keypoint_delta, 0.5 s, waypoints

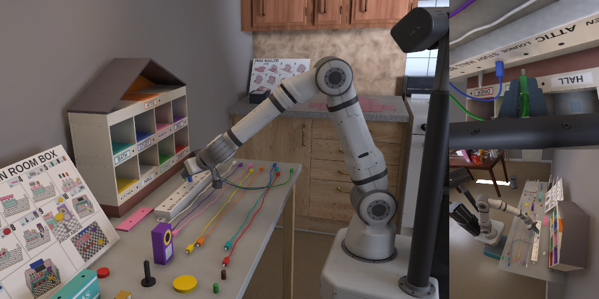R -143 483 1240, -54 58 61, -74 1 -67, 11. Base. Camera 562, -1 31 95, 100 3 0

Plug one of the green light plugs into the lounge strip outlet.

R493511500498509488513509502 B500500500
